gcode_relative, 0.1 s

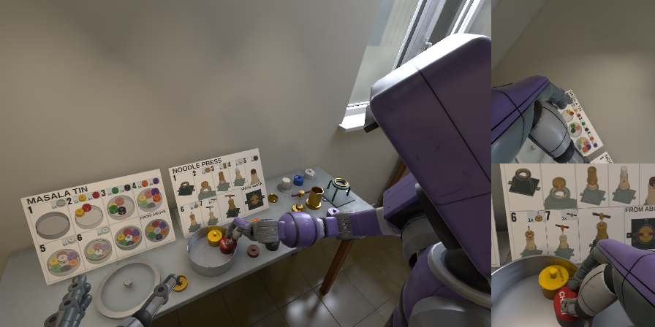R 526 -173 905, 44 32 -84, 58 -82 -1, 8, tips 15 30 124, 15 62 126, 7 45 63, -10 43 56. L 428 245 1333, 47 -86 -18, -87 -49 10, 96, tips 15 12 123, 21 -106 124, 4 -106 125, -13 -107 122. Base. Camera 235 318 1631, 37 -75 -55, -88 -47 6

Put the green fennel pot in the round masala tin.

T1 G91 G1 X-3.0 Y-2.8 Z7.0 A0.0 B0.0 C0.0 S21.8
T1 M100 (index) 0.9 1.2 0.0
T1 M100 (middle) -1.0 -1.0 5.3
T1 M100 (ring) 0.0 -0.2 1.3
